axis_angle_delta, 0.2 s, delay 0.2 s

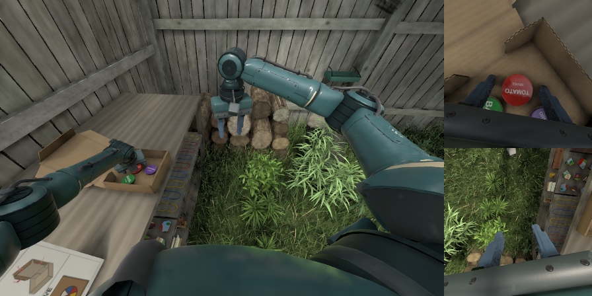R 481 -224 1082, 0 -1 -100, 16 99 -1, 50. L 697 151 841, 48 10 -87, 21 -98 0, 78. Base. Camera 105 -33 1407, 67 -29 -69, -39 -92 0

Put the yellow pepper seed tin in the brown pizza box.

left position: -0.1 0.0 3.8; rotation: -0.51 0.60 0.62 2.9
